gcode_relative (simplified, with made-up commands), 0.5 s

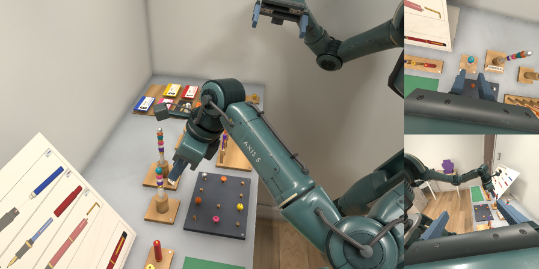R 420 -114 332, -3 96 -27, 99 7 15, 110. L 575 248 132, 43 2 -90, 4 -100 0, 28. Camera 400 700 593, 20 -77 -61, -96 -26 1

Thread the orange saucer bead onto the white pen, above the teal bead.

T2 G91 G1 X-53.1 Y-74.5 Z-50.2 A-0.2 B-1.2 C-6.1 S27.9
